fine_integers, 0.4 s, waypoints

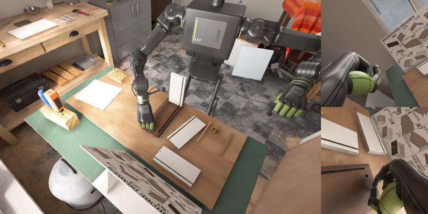R 571 -113 857, 7 3 -100, 79 61 7, 0, tips 17 36 106, 19 54 108, 6 45 63, -10 43 56, -22 42 51. L 507 356 1105, 49 -13 -86, -83 23 -51, 0, tips 35 -65 102, 20 -42 64, 5 -40 64, -10 -38 59, -22 -38 55. Base. Camera 1025 149 1594, -61 -27 -74, -42 91 1
57064,-11284,85723,13625,27775,882,0,1732,3612,10565,1898,5411,10789,643,4454,6325,-1012,4289,5619,-2227,4168,5088,50674,35599,110518,-16659,21962,-5968,0,3504,-6505,10195,2045,-4174,6392,524,-4002,6388,-952,-3751,5868,-2190,-3757,5466,0,0,0

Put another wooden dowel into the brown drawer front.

56890,-11380,83948,13679,27839,715,0,2162,6059,8855,2458,3086,8880,638,4453,6367,-1019,4292,5608,-2164,4170,5159,50715,35615,110511,-16660,21963,-5949,0,3465,-6520,10182,2052,-4195,6419,522,-3993,6384,-960,-3757,5919,-2143,-3674,5492,12,9,3
